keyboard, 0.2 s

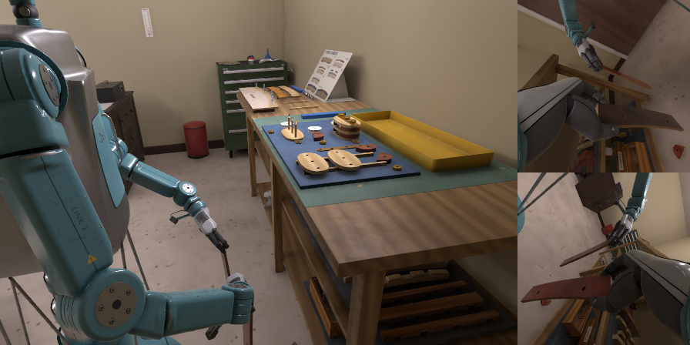R -61 666 632, 31 89 33, -36 -21 91, 39, tips 14 21 124, 20 79 125, 4 70 125. L -159 666 871, 47 88 0, -44 23 87, 38, tips 15 -19 124, 21 -78 125, 4 -65 123. Base. Camera 1266, -2 41 91, 100 5 0

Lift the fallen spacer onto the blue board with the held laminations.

R> f19 x15 L> f19 s1 j1 x15
